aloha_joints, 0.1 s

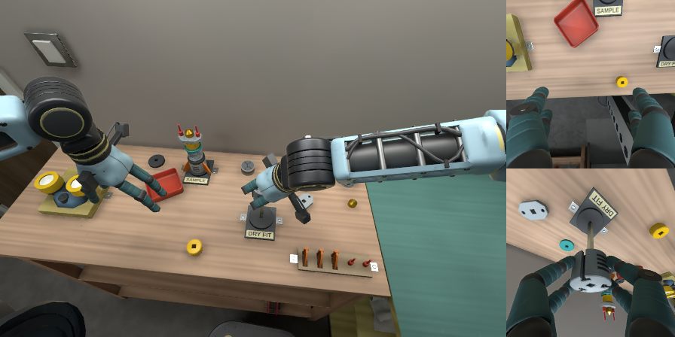R joints 100 24 -112 117 65 -54 -30, 427 34 1016, 34 32 -88, -69 73 0, 39, tips 19 -27 130, 19 28 131, -19 28 131, -19 -28 131. L joints 104 88 -103 134 91 -90 136, 340 311 1059, 0 0 -100, 0 -100 0, 112, tips 19 66 131, 19 -66 131, -19 -66 131, -19 66 131. Torso joints 790. Base. Camera 127 13 1483, 60 9 -79, 15 -99 0
[1.809, 1.540, -1.804, 2.346, 1.580, -1.569, 2.376, 1.00, 0.019, 0.066, 0.131, 0.019, -0.066, 0.131, -0.019, -0.066, 0.131, -0.019, 0.066, 0.131, 1.748, 0.423, -1.948, 2.051, 1.131, -0.938, -0.516, 0.35, 0.019, -0.027, 0.130, 0.019, 0.028, 0.131, -0.019, 0.028, 0.131, -0.019, -0.028, 0.131, 0.790, 0.000, 0.000, 0.000]

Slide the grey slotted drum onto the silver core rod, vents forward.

[1.812, 1.540, -1.802, 2.346, 1.583, -1.572, 2.376, 1.00, 0.019, 0.066, 0.131, 0.019, -0.066, 0.131, -0.019, -0.066, 0.131, -0.019, 0.066, 0.131, 1.682, 0.396, -2.007, 2.013, 1.026, -0.893, -0.470, 0.22, 0.019, -0.015, 0.126, 0.019, 0.007, 0.124, -0.019, 0.007, 0.124, -0.019, -0.006, 0.124, 0.789, 0.000, 0.000, 0.000]
